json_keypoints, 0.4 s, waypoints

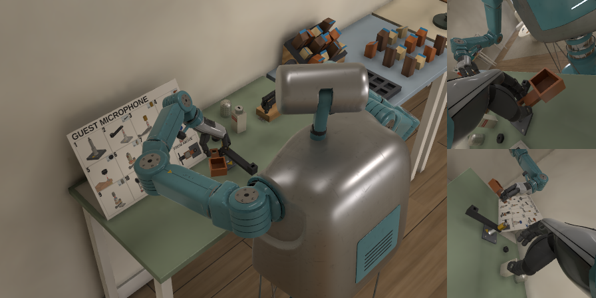R 462 -284 173, 38 17 -91, 43 84 34, 50, tips 15 14 124, 24 79 125, 7 79 126. L 467 -9 148, -2 1 -100, 57 82 -1, 20, tips 15 -29 124, 23 -65 125, 6 -64 124. Base. Camera -507 873 1379, 53 -50 -68, -69 -72 0
{"right": {"points": [416.3, -304.6, 282.4, 447.3, -313.5, 161.7, 477.4, -255.2, 185.3], "thumb": [15.1, 14.3, 124.2], "index": [23.5, 78.7, 125.3], "middle": [6.6, 79.2, 125.5]}, "left": {"points": [468.9, -10.1, 267.8, 478.4, 7.1, 147.7, 455.3, -25.9, 147.9], "thumb": [15.2, -29.2, 123.8], "index": [22.9, -64.7, 125.3], "middle": [5.7, -64.3, 124.3]}, "base": [0.0, 0.0, 0.000]}

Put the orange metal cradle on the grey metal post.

{"right": {"points": [416.4, -304.6, 282.5, 447.4, -313.6, 161.7, 477.6, -255.0, 185.4], "thumb": [15.3, 13.8, 124.9], "index": [23.5, 79.2, 126.0], "middle": [6.6, 79.8, 125.5]}, "left": {"points": [507.4, -85.8, 281.9, 506.4, -73.5, 161.8, 502.0, -98.9, 162.0], "thumb": [16.2, -52.2, 115.7], "index": [21.6, -53.2, 121.8], "middle": [5.4, -52.8, 119.6]}}
